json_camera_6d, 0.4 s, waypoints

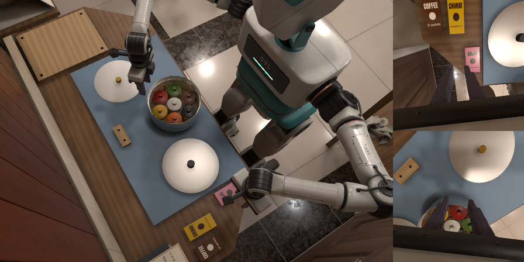R -195 -169 1276, -5 38 93, 26 -89 38, 46. L 148 227 1113, -6 37 93, -57 -78 27, 28. Base. Camera 1259, 6 -37 -93
{"right": {"position": [-0.195, -0.169, 1.276], "rotation": [-0.963, -0.263, 0.053, 0.264, -0.888, 0.376], "gripper": 0.046}, "left": {"position": [0.148, 0.227, 1.113], "rotation": [-0.820, 0.512, -0.255, -0.569, -0.775, 0.274], "gripper": 0.028}, "base": [0.000, 0.000, 0.000]}

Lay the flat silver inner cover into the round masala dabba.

{"right": {"position": [-0.281, -0.211, 1.326], "rotation": [-0.982, 0.141, -0.122, -0.176, -0.917, 0.359], "gripper": 0.046}, "left": {"position": [0.148, 0.227, 1.113], "rotation": [-0.820, 0.512, -0.255, -0.569, -0.775, 0.274], "gripper": 0.028}, "base": [0.000, 0.000, 0.000]}
